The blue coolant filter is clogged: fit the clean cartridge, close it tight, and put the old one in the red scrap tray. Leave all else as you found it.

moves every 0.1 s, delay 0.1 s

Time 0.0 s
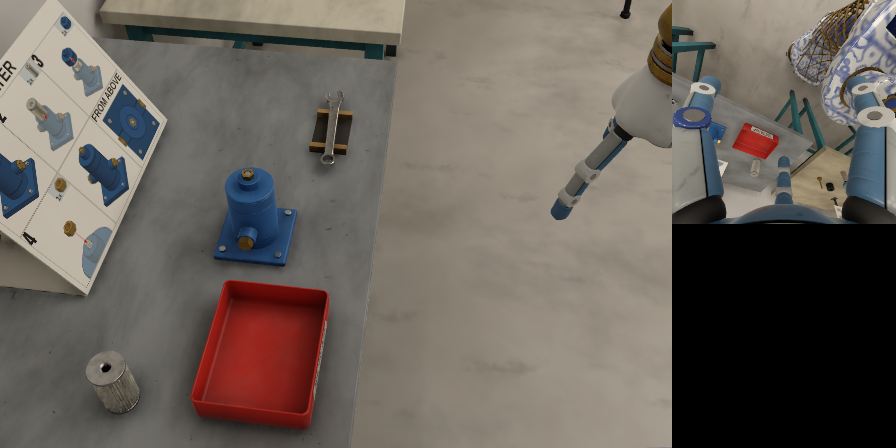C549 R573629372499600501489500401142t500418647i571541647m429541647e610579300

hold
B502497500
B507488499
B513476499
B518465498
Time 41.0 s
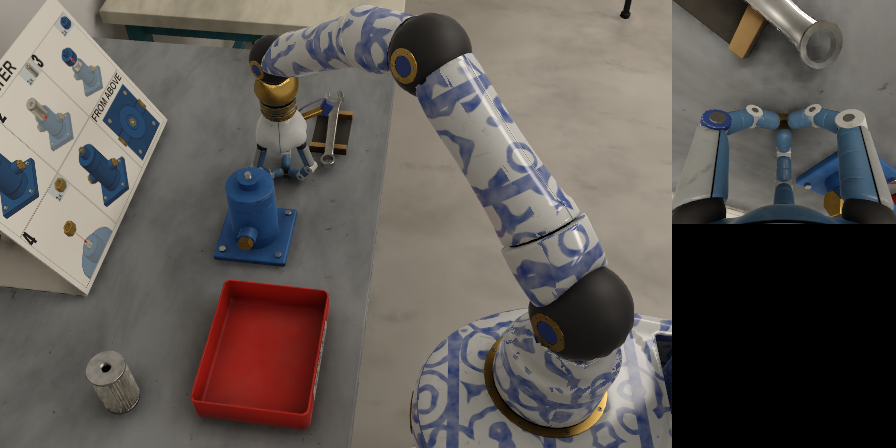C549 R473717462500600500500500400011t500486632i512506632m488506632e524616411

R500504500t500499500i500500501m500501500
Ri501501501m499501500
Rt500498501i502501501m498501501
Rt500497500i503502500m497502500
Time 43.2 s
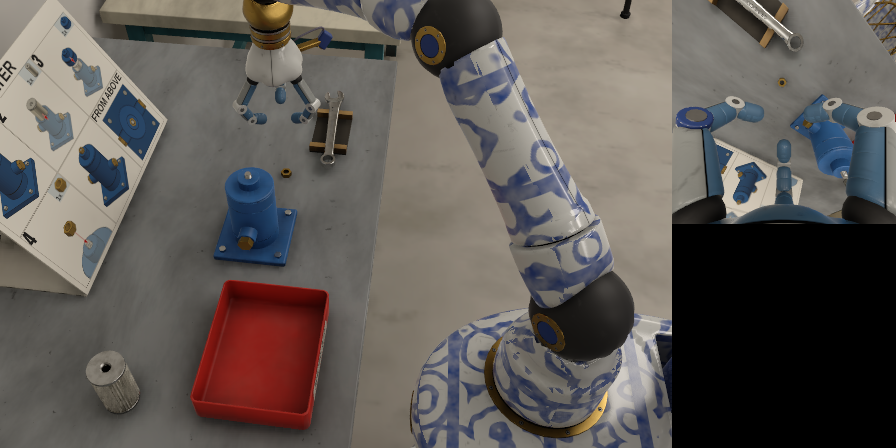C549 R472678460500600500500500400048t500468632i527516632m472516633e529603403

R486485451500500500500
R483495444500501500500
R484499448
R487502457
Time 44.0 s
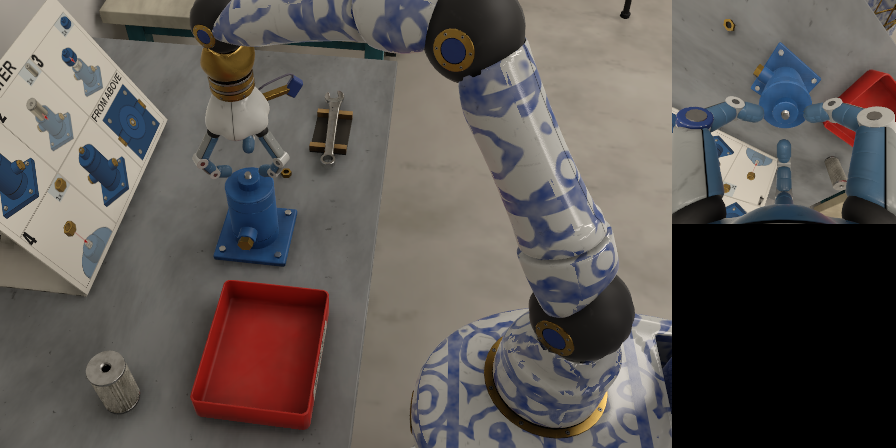C549 R462678426501600500499500400048t500468632i527516632m472516633e530592386

R500516501
R500512500t500502500i498499500m502499500
R500507500t500505500i496497500m504497500
hold
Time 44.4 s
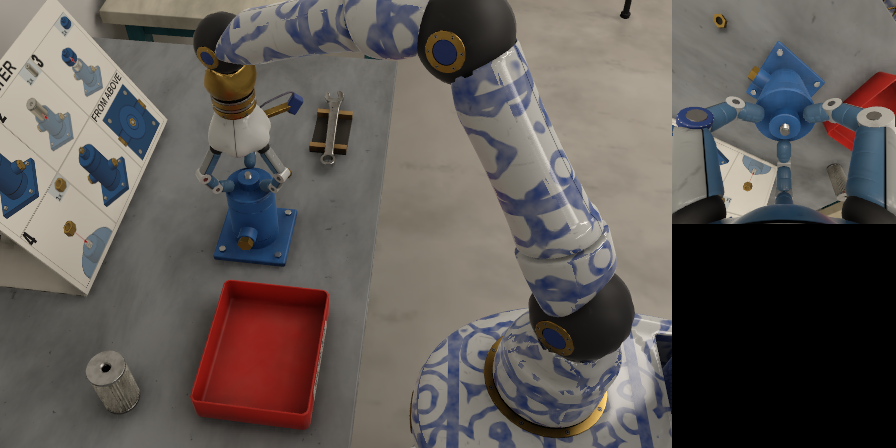C549 R462685426501600500499500400046t500469632i527516632m473516633e528593388

Rt500503500i496497500m504498500
Rt500505500i496498500m505498500
Rt500505500i496498500m505498500
Ri496498500m504497500
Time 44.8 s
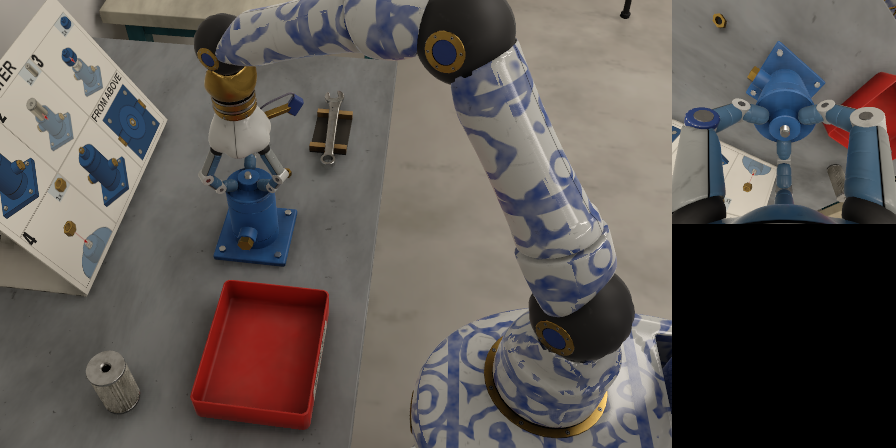C549 R462685426501600500499500400034t500474633i522512632m478513633e528593388

Rt500503500i498499500m504497500
Rt500503500i500501500m500500499
Rt500501498i495497497m505497497
Rt500508494i485492490m514492490
Rt500511492i481489487m519489487
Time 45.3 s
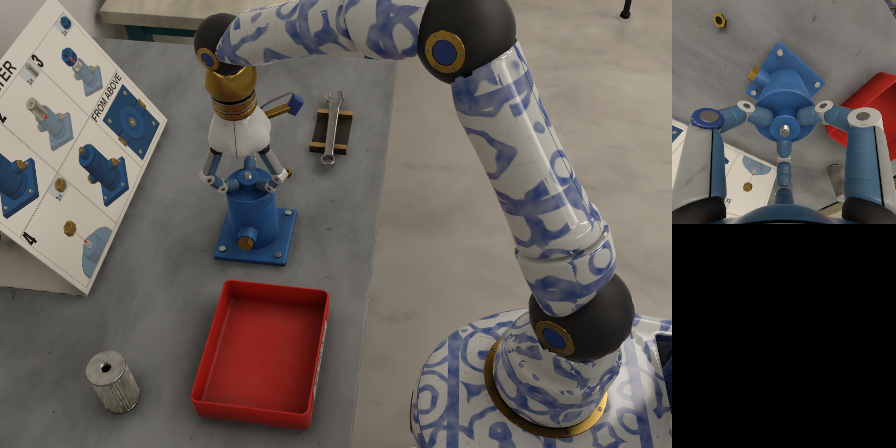C549 R462685426501600500499500400030t500478633i521512633m480512633e528593388

hold
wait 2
Rt500512493m519491487
Ri482489488
R499498501i482489487m520490486
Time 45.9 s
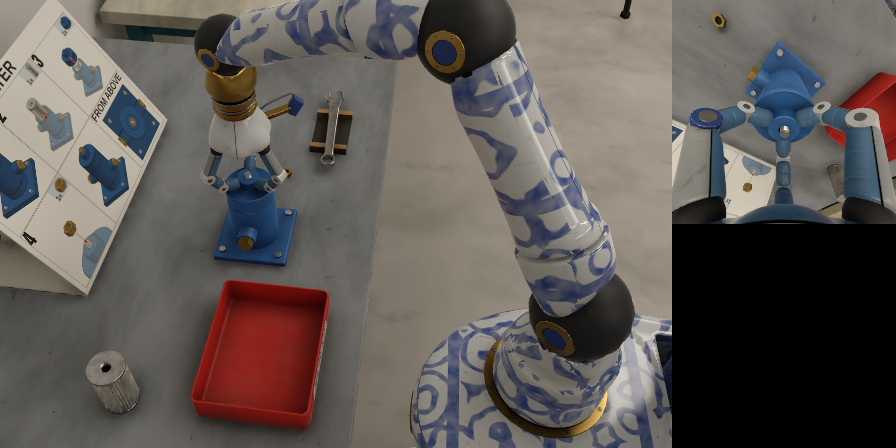C549 R462685426501600500499500400027t500478631i519511632m481510632e528593388

hold
Rt500513492i480488485m522489484
Rt500515490i478487482m524488481
R500498500
R500494500i478486482
R500489500
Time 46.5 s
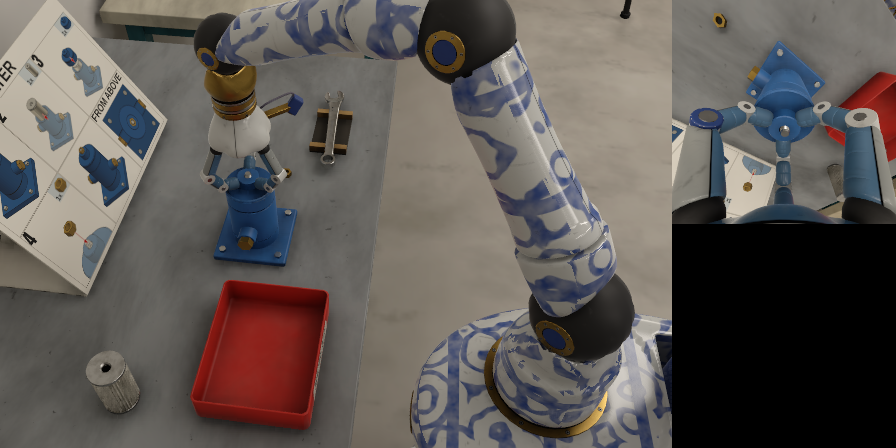C549 R462684426501600500499500400027t500478631i519511632m480510632e528593388

R500485501
R500482501
R500477500
R500474500
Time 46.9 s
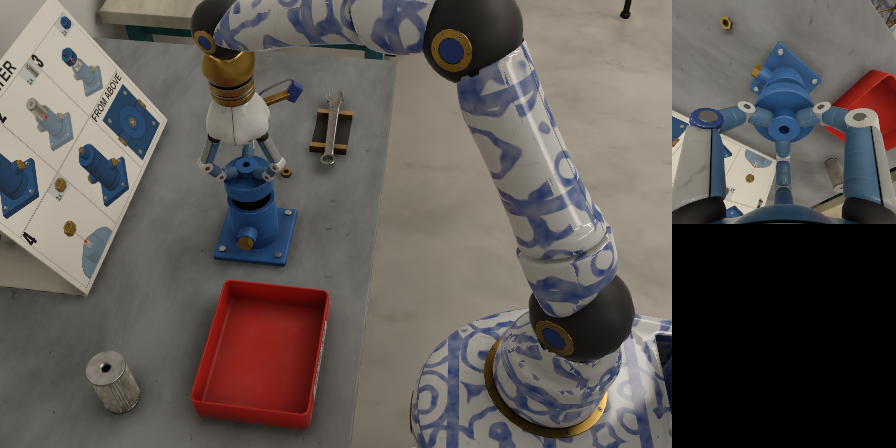C549 R462677426500600500499500400027t500478631i518511632m480510632e529592387

R500478500
R500485500
R500492500
hold
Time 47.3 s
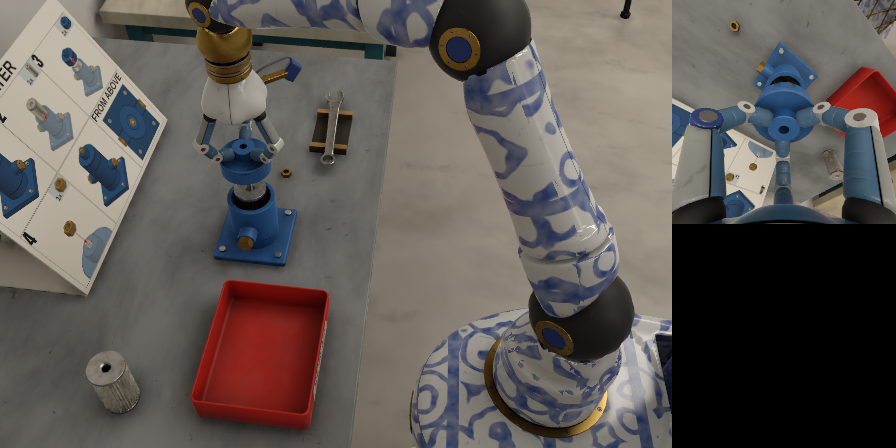C549 R462669426500600500499500400027t500478631i518511632m480510632e531591385

Ri479486483m525490482
hold
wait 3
R500500499
hold
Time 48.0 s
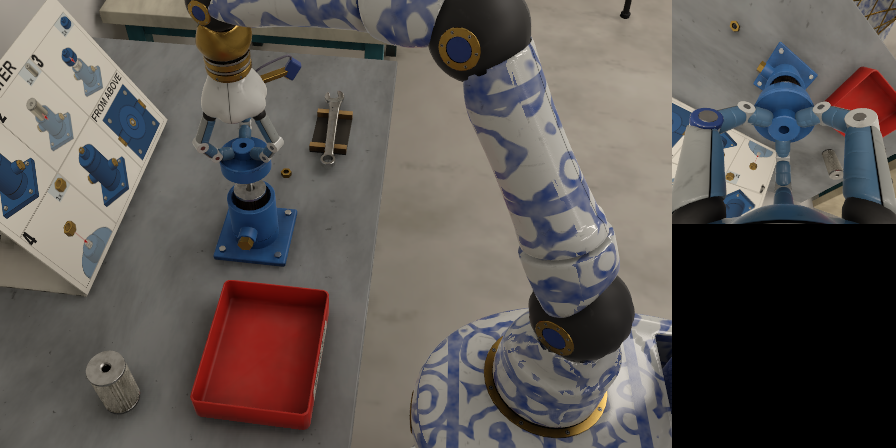C549 R462669426501600500499500400027t500478631i518511632m480510632e531591385

hold
hold
R496499497i479485482m525490481
R490499493
R481499487
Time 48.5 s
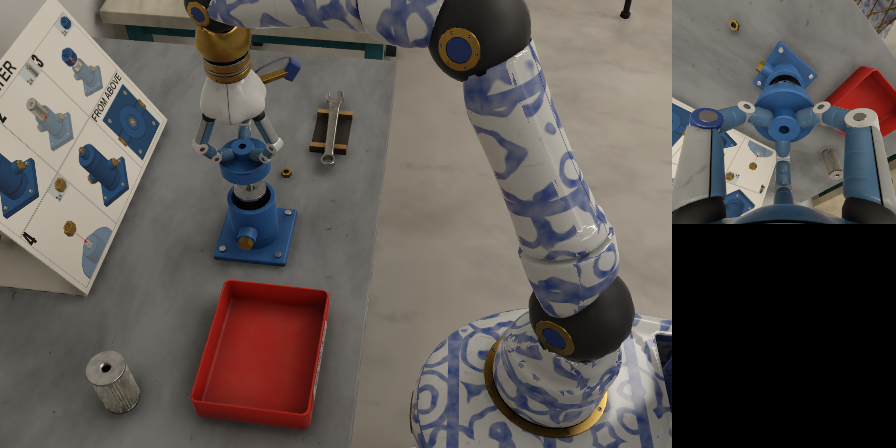C549 R461669426501600500499500400027t500478631i519511632m481510632e530591385

R472499481
R461499474500500501500
R454499469
R455504469
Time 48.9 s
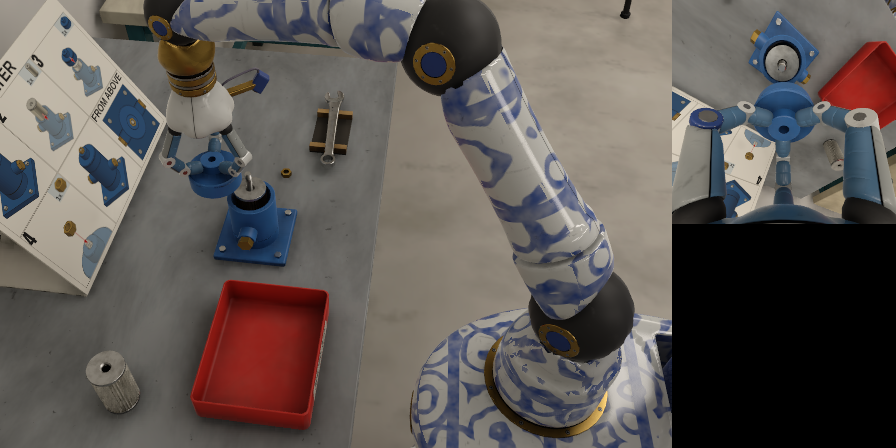C549 R449669417500600500499500400027t500478632i519511632m481510632e522595384

R460513472
R472529481501500501500
R485544490
R494553496
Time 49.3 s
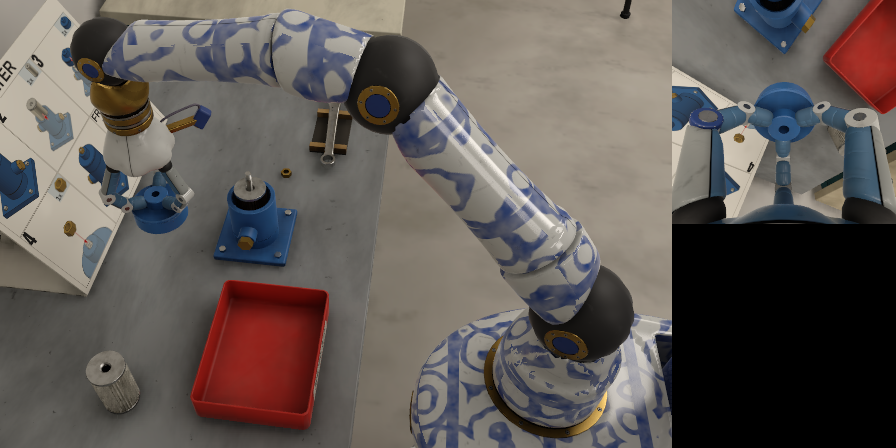C549 R432676406501600500499500400027t500478632i519511632m481510632e509604382

R499556500i480484482m525491481
R501549501
R502539501
R502528500e494507500
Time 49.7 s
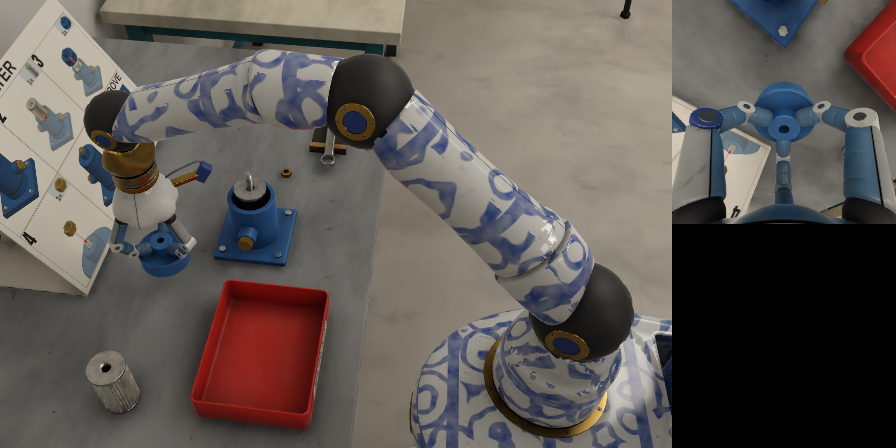C549 R430699404500600500499500400027t500478632i519511632m481510632e505611383

R501518500
R501511501
R500508501t500512493i483488488m519492487
Rt500504498i494495497m507497497
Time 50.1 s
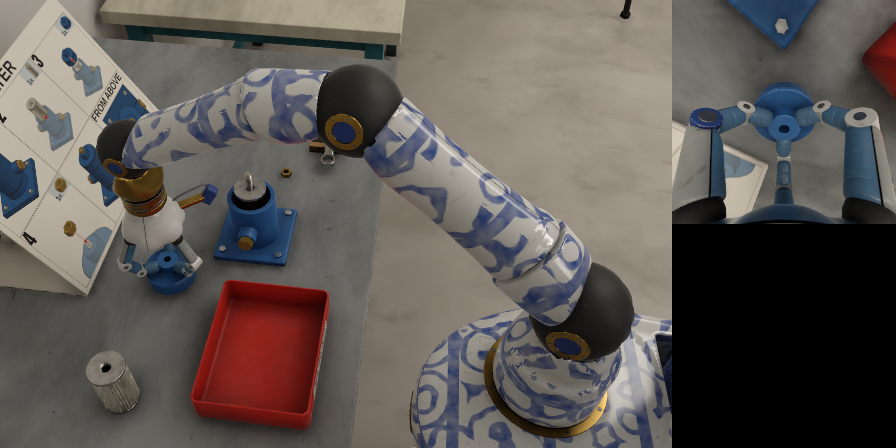C549 R431709404500600500499500400027t500478632i519510632m481510632e503614384

R500500500500499500500t500499500i500500501m500500501
R501500500t500499500i501501500m499501500
Rt500498500i501501500m498501500
Rt500498499i502501499m498501499
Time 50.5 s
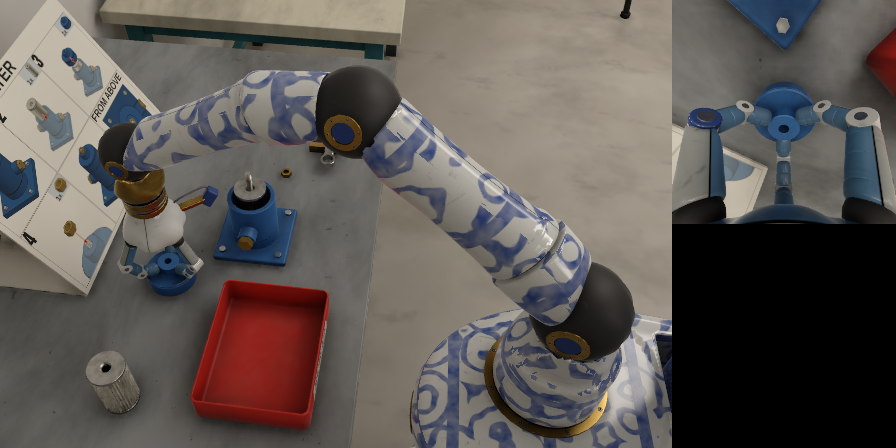C549 R431710404500600500500500400030t500477632i520511633m480511633e502614384

Rt500494500i505503500m495503500
R500500500t500492501i507505500m492505500
Rt500494501m494504500
hold
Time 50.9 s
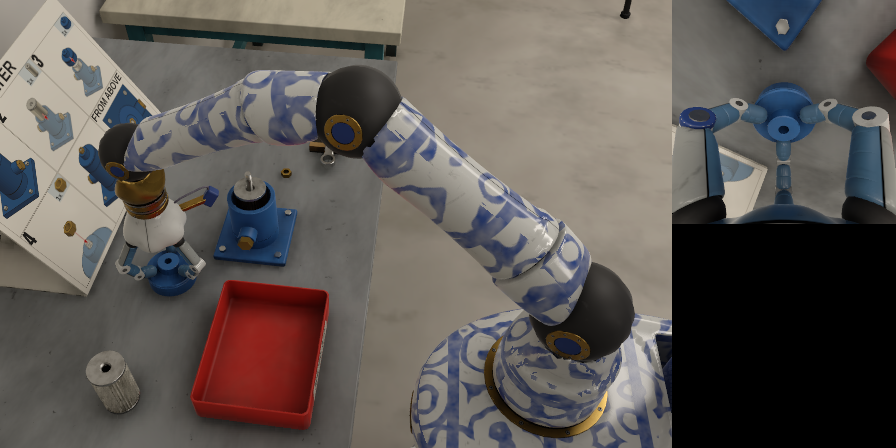C549 R431710404500600500500500400044t500470632i526514633m474514633e502614384

Ri501501500
hold
hold
R500495500
R500488500t500498502i503501503m498502503
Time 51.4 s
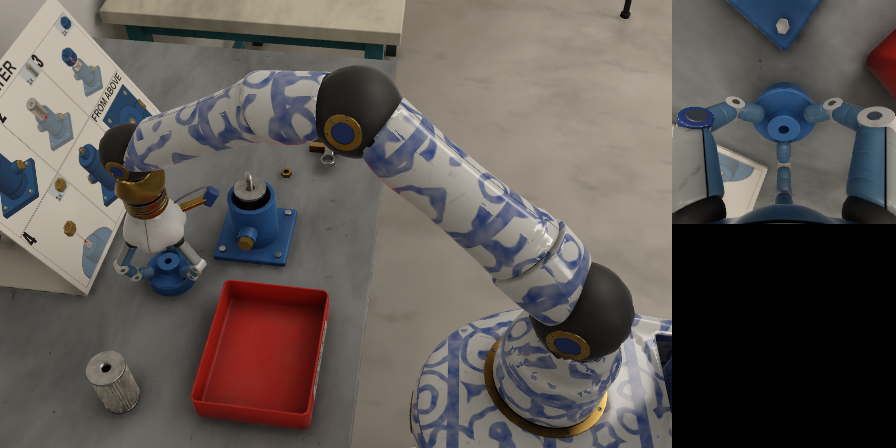C549 R431710404500600500500500400048t500468633i528516633m472516633e502614384

R500478500t500496505i504502506m496503506
R500468500
R500457500m498501503
R501448500
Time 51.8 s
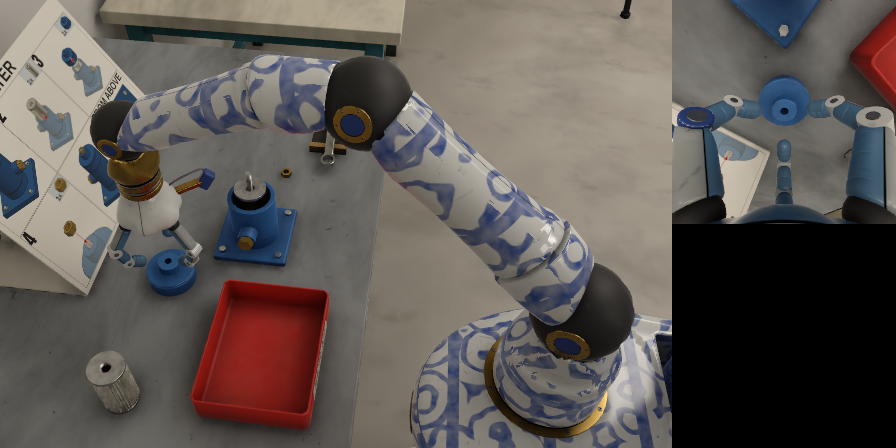C549 R431698405500600500500500400057t500464637i532518638m468519638e505610383

R504446502500501500500
R508449505
R519461512499500499500t500499501
R530476520
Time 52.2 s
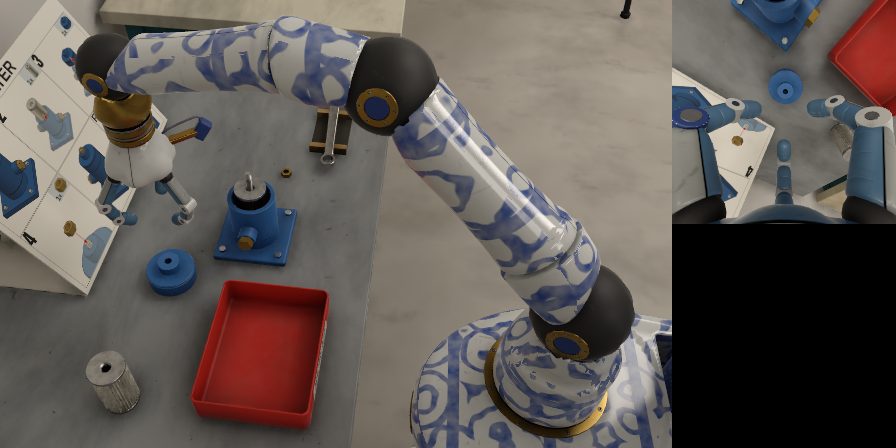C549 R433675406499600501499501400057t500464638i532518639m468519638e510603381

R541488528
R547496532
R545500531
R539503526
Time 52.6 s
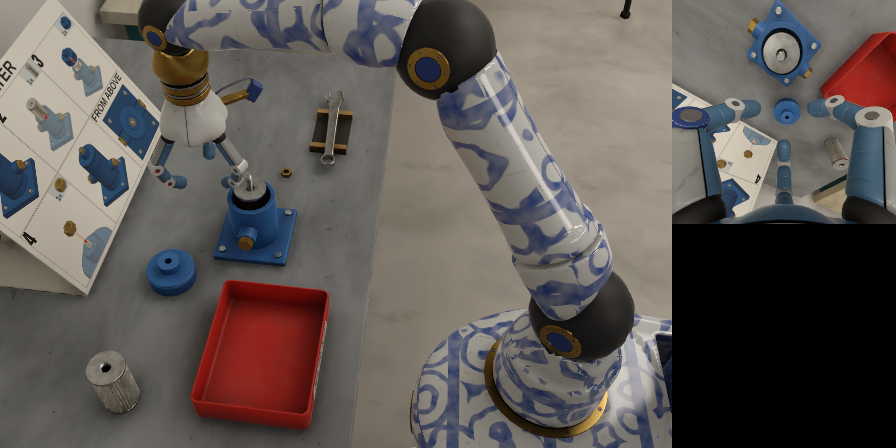C549 R452671419499600500499500400057t500463639i532518639m468519638e523594383

R528513518
R517523511
R507529506
R502529502
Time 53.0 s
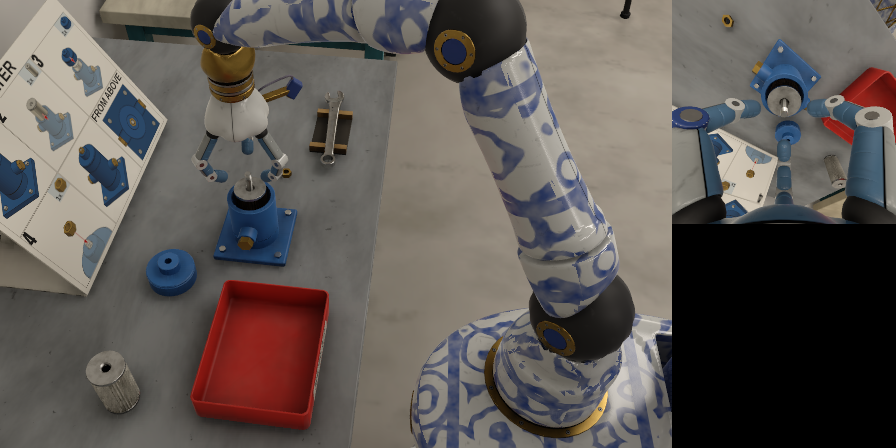C549 R462678426500600500499500400057t500463639i532518639m468519638e530591385

R500524500
R500518499
R500514499
R500510500t500502498i498499497m503498497
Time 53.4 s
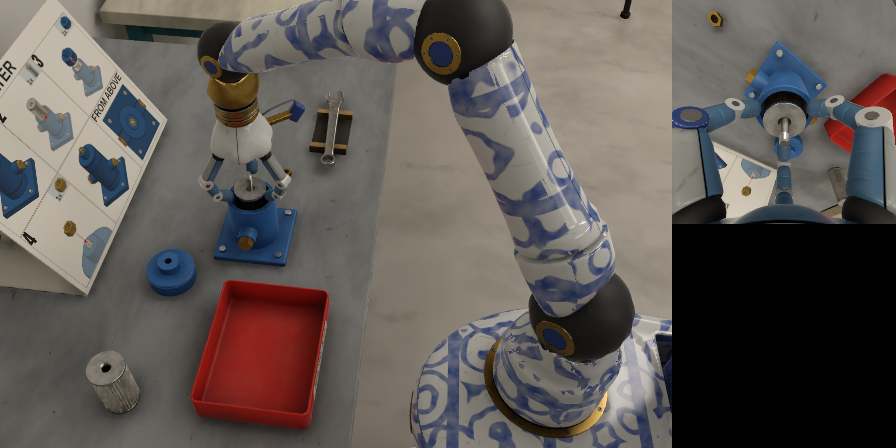C549 R462689426500600500499500400057t500463639i532518639m468519638e527593388

R500506500t500505494i496498494m505497494
hold
Ri496498497m504498497
Ri496498499m504498499
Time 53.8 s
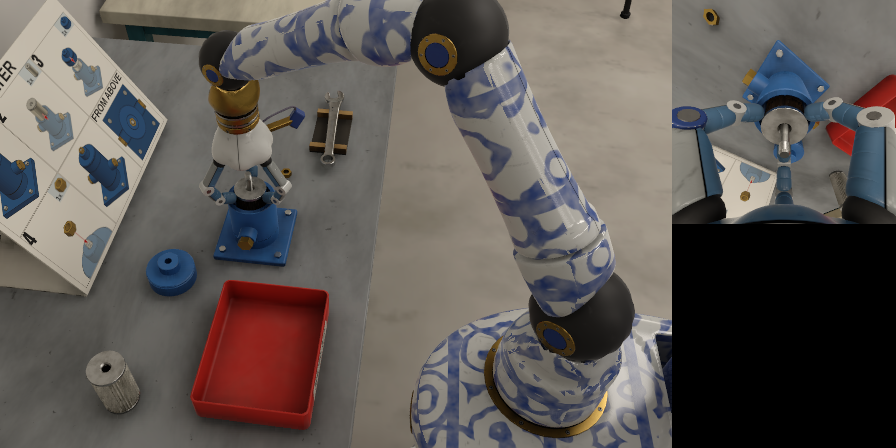C549 R462691426500600500499500400048t500468633i528516633m472516633e527594388

Rt500501500m501499500
R500500500t500502500i501500500
R500501501t500500501i499499499m501499499
R500502501t500506498i489494494m511494494
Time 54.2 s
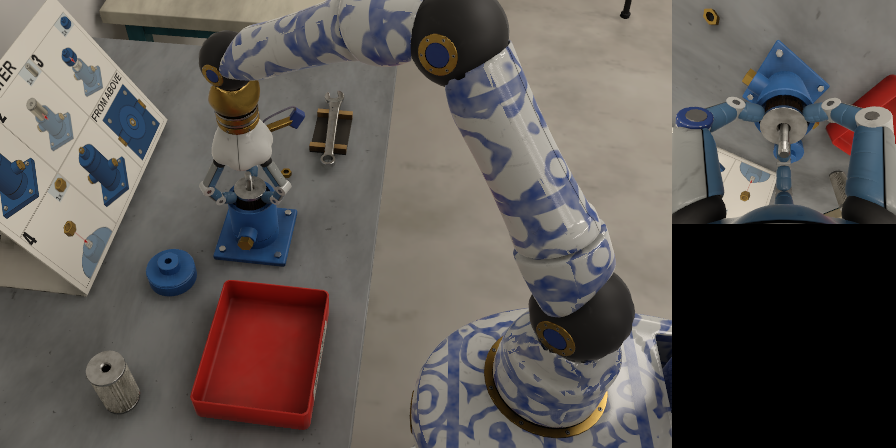C549 R462691426500600500499500400047t500468633i527516633m473515633e527594388

Rt500513495i479488488m520489488
R500501500t500519491i474485482m525486482
Rm524487483
Ri476486484m524487484
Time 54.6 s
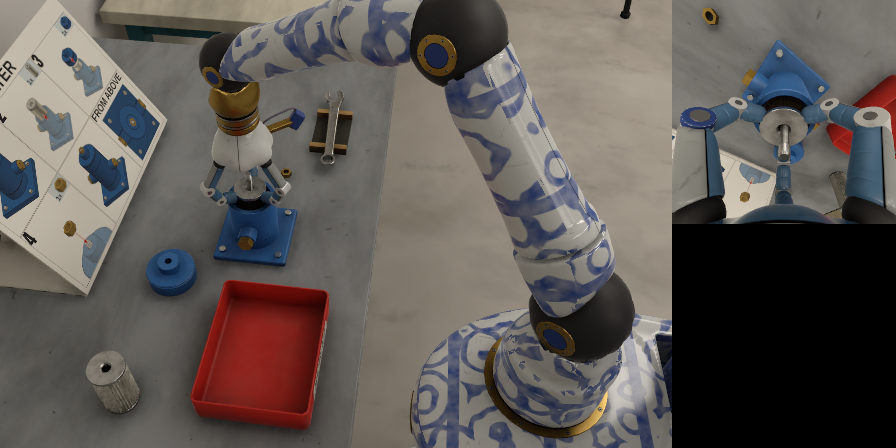C549 R462691426500600500499500400042t500470633i525515632m474514632e526594388

Rt500517492m525487484
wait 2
R500496500
R500491500
R500485500
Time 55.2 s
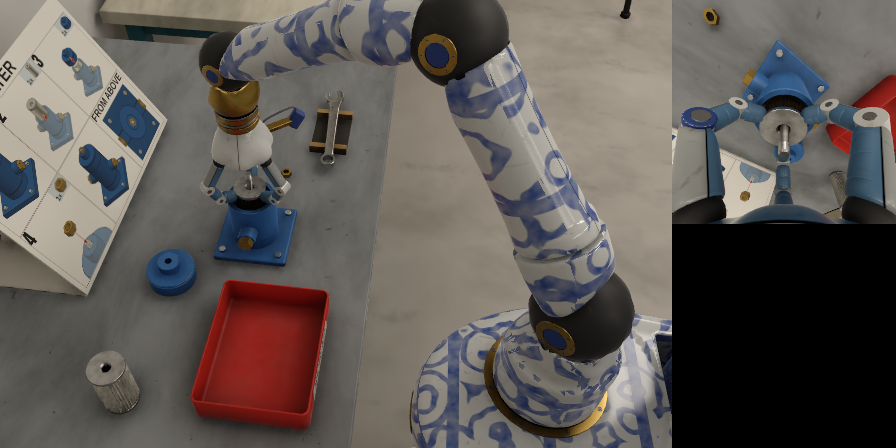C549 R462690426500600500499500400042t500470633i525515632m474513632e527594388

R500481501
R500473501
R500466500
R500461500
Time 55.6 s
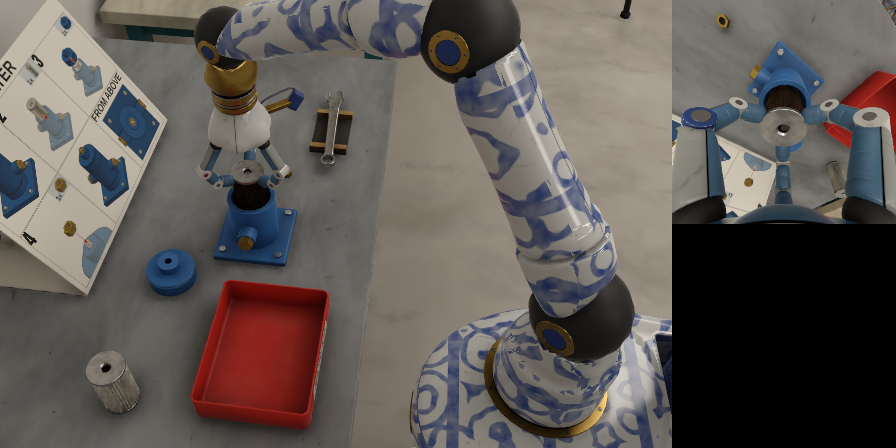C549 R462680426500600500499500400042t500470633i524515632m474513632e529592386

R500459500t500517491m526489483
R500461500
R500466500
R500476500
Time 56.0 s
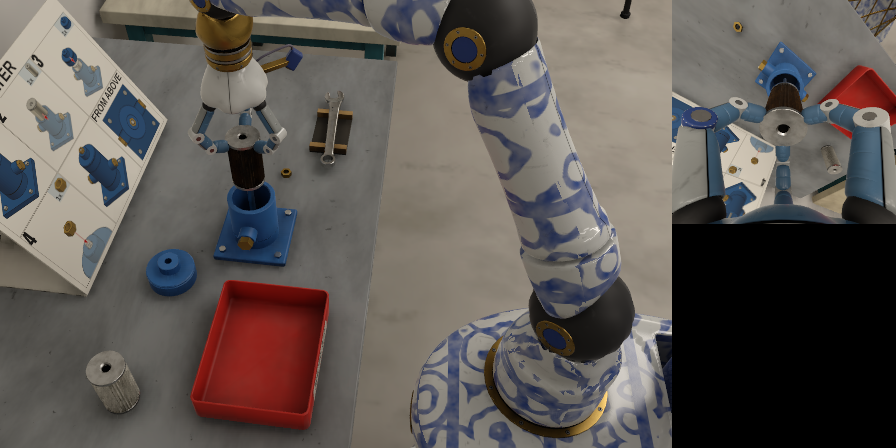C549 R462663426499600500499500400042t500470633i525515632m474513632e531589384

R500485500
R500493500
R500498500
hold
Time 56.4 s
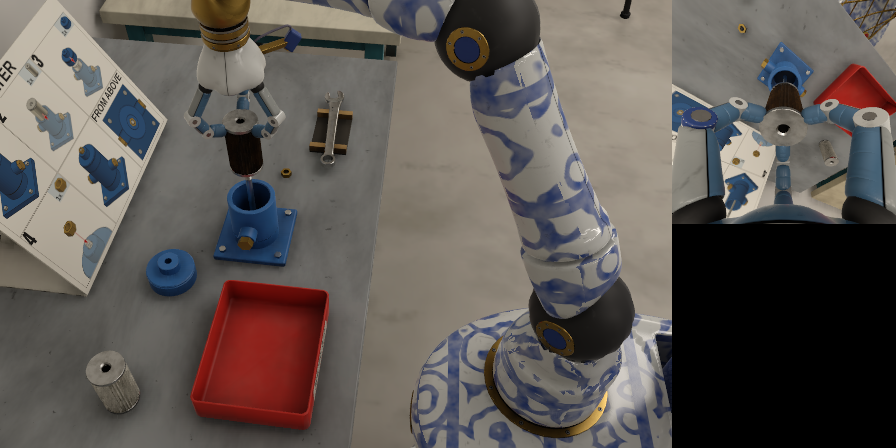C549 R462657426500600500500500400042t500470633i525515632m474513632e532589383

Ri478485484
R500500499
R501500495
R502500489
R503500478
R505501467
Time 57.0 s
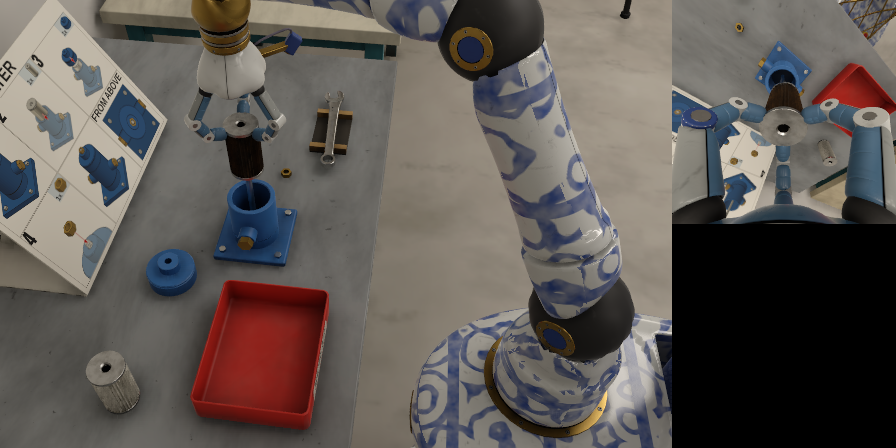C549 R463657424500600500500500400042t500470633i525515632m474513632e533588382

R506502455
R507503446499501500500
R508503442
R508503440
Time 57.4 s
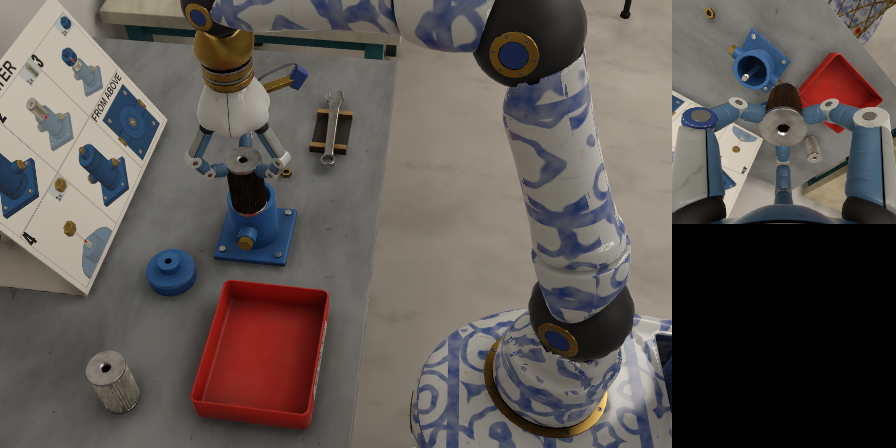C549 R465659405500600500499500400042t500470633i525515632m474513632e539582372

R508506439
R508511441i478485484m526490483
R506524452
R504538465499499500500
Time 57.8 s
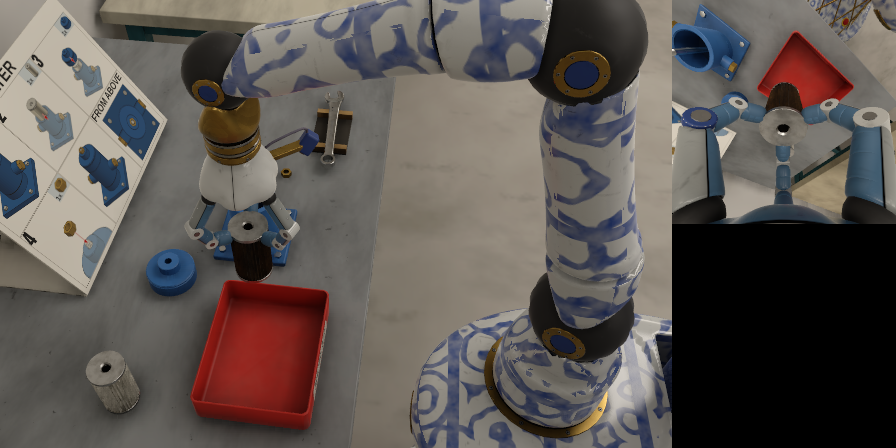C549 R469662378500600500499500400042t500470633i525515632m474513632e546578361

R502548481
R501552492
R500547498
R500538500
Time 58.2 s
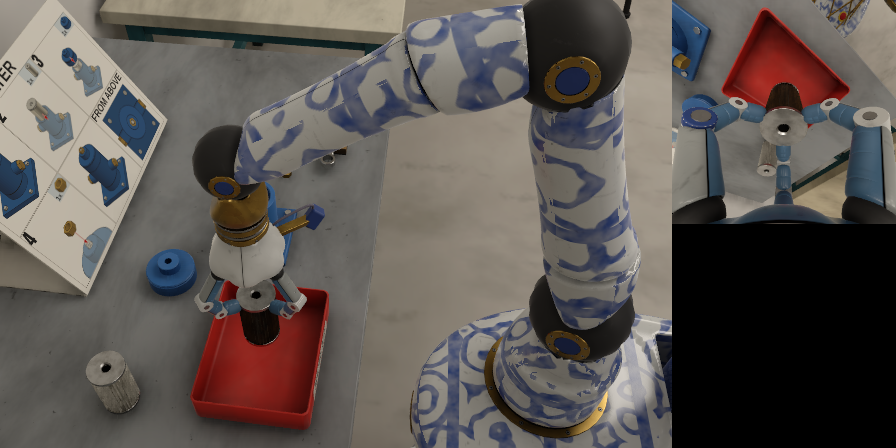C549 R471682367500600500499500400042t500470633i525514632m475514632e541580362

R501527501
R500517501
R500511500
R500508500t500514493i482488489m520491489
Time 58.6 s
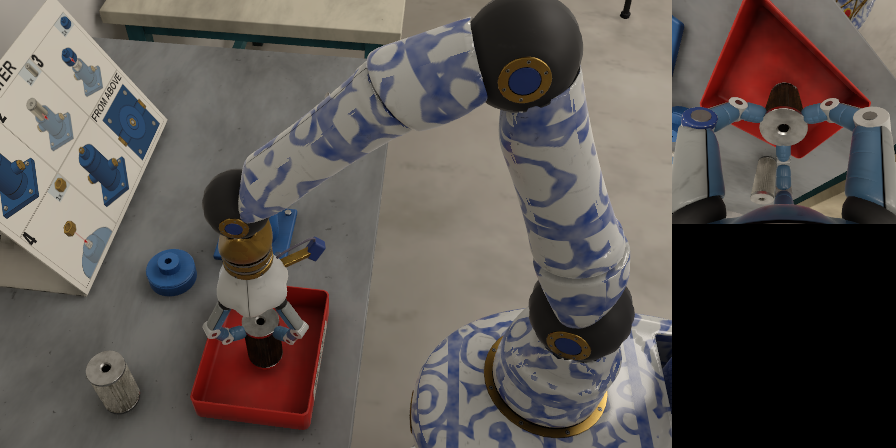C549 R471695367500600499499499400042t500470633i525514632m475514632e535582365

Rt500505498i493495497m508497497
Rt500499500i500500501m500500501
Rt500498500i501501500m499500500
Rt500498500i501501500m498501500
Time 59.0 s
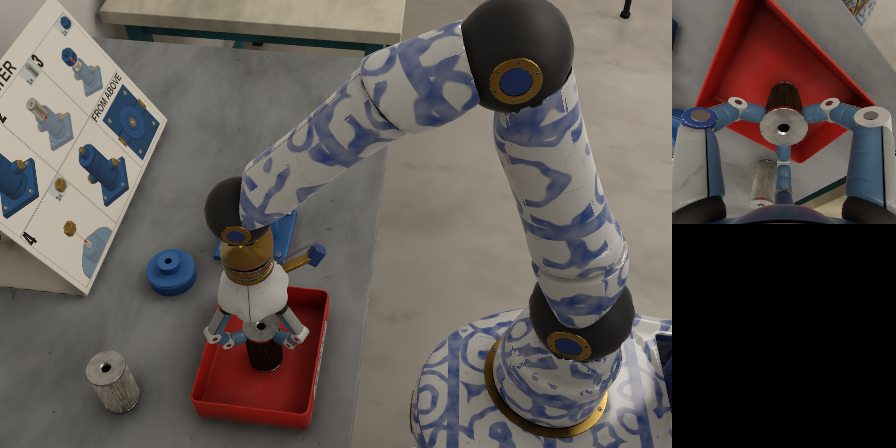C549 R471697367500600500499500400044t500470634i526515633m474514632e534583365

Rt500498500i501501500m498501500
Rt500496503i504502505m496503505
Rt500493507i508505510m492505510
Rt500493508m494504509
R500500500t500495506i504502505m497502505
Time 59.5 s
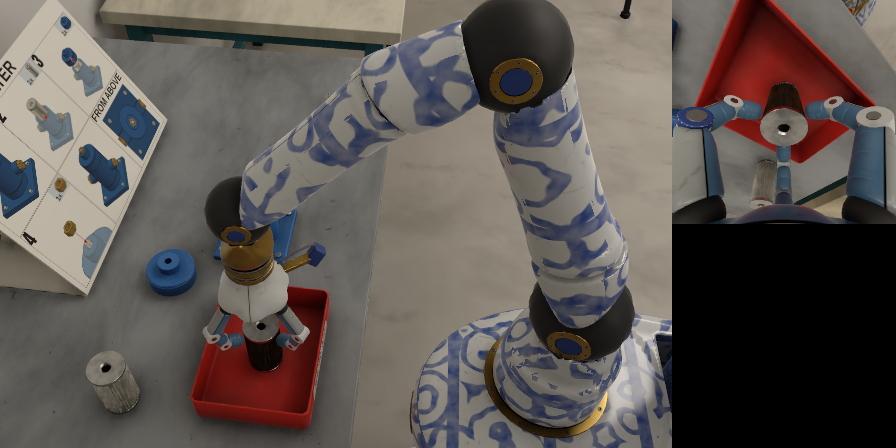C549 R471698367500600500499500400056t500464637i531518638m469518637e534583365

Rt500496504i500500501
Rt500500501
hold
Rt500502498
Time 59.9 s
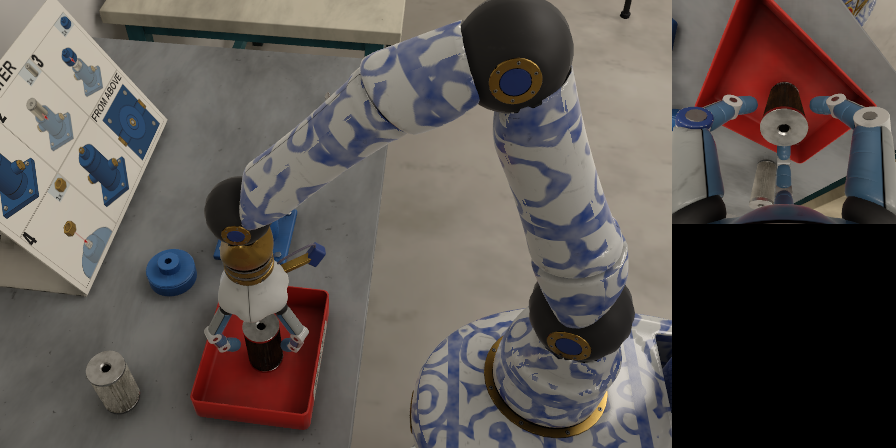C549 R471698367500600500499500400065t500459643i535520642m465520642e533583365

hold
Rt500500499
hold
hold
R500495500
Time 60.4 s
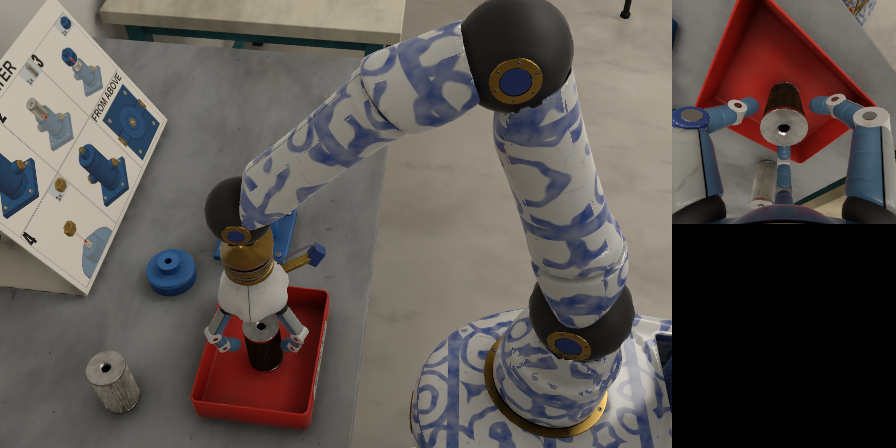C549 R471698367500600500499500400064t500460642i535520642m465520642e533583365

R500489500
R500478500
R499470500
R493470498
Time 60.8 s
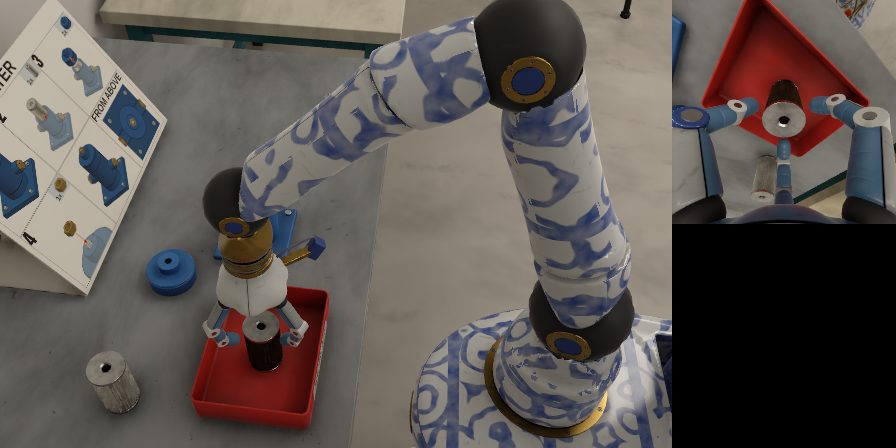C549 R471694367500600500499500400064t500460642i535520642m466520642e537581364

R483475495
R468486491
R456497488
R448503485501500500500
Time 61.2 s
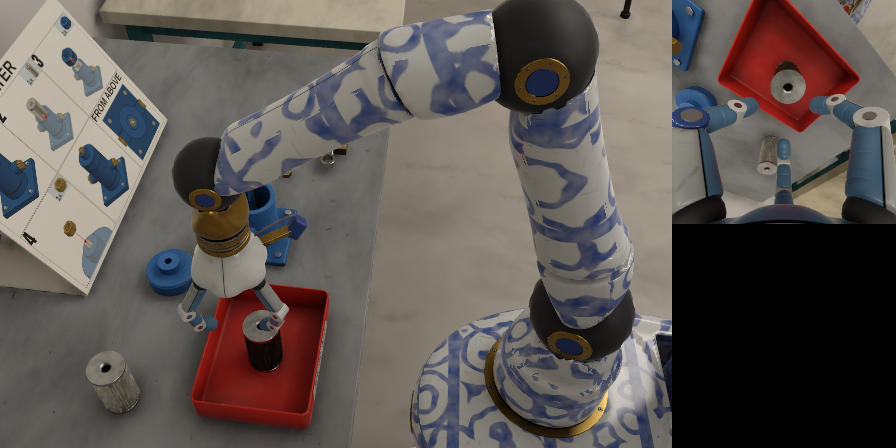C549 R463682365500600499499499400064t500460642i535520642m466520642e535582363

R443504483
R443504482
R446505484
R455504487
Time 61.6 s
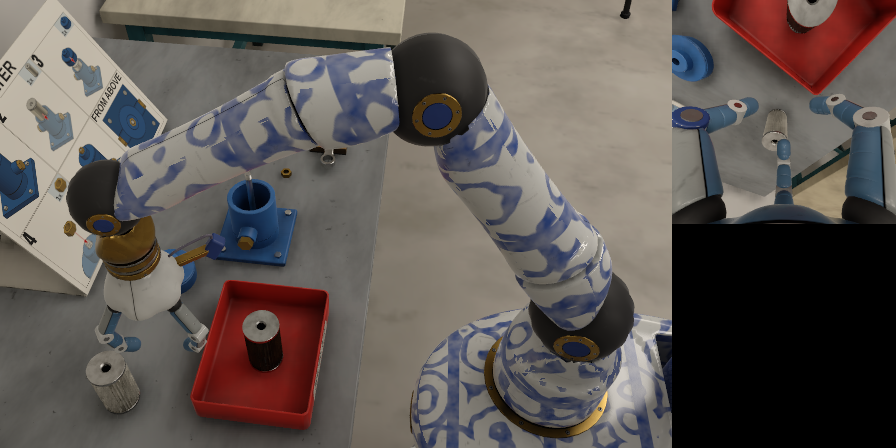C549 R442683359501600500499500400064t500460642i535520642m466520642e515594364

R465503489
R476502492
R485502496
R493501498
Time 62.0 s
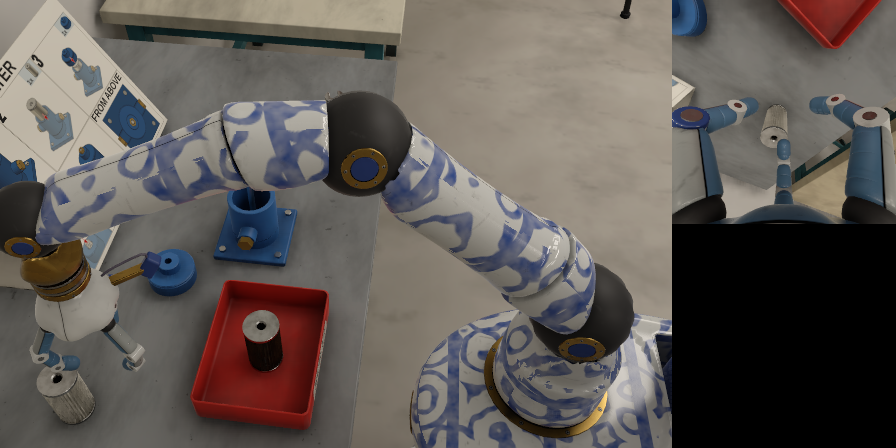C549 R423684353501600500499500400064t500460642i535520642m466520642e502606362

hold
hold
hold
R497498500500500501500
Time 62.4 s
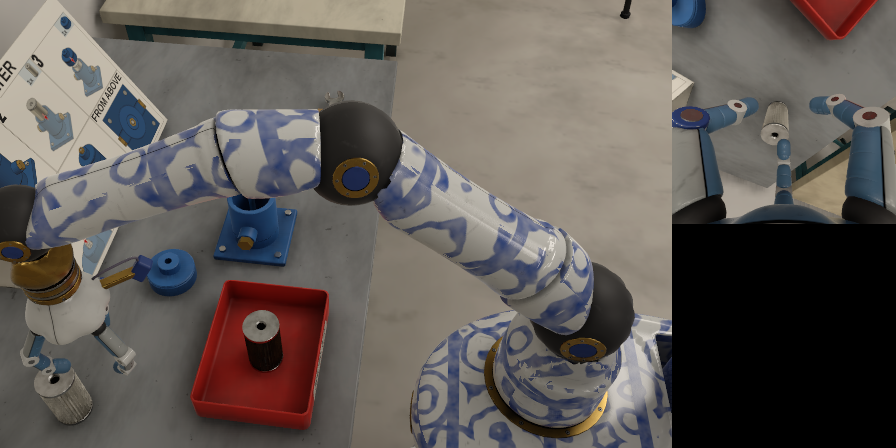C549 R421684353501600500499500400064t500460642i535520642m466520642e500607361

R493497498
R485498495500500502500
R478500494500500503500
R474500493500500503500
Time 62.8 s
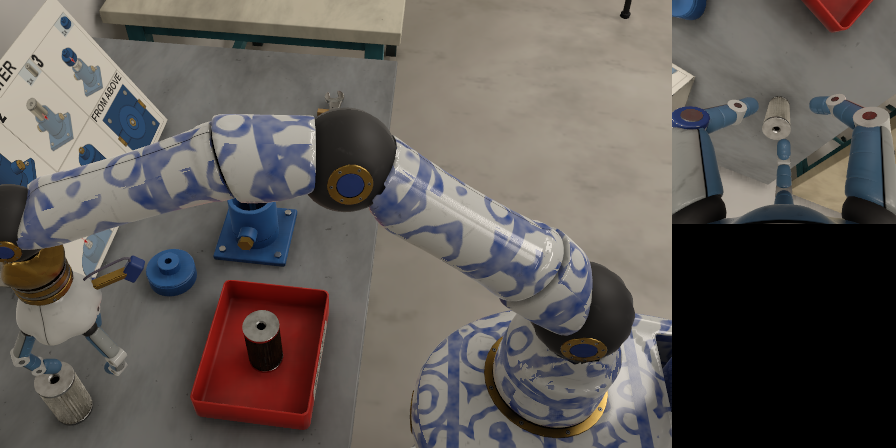C549 R417684352499600500499500400064t500460642i535520642m466520642e498610360

R475500493500500503500
R481500494
R488500496501500502500
R494500498
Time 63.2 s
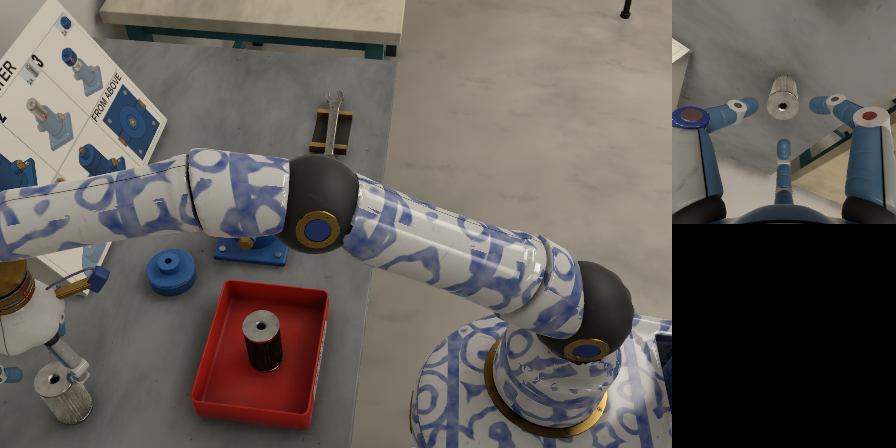C549 R407684349496600499499499400064t500460642i535520642m466520642e491621356

hold
hold
R500505500
R500511501500500499500
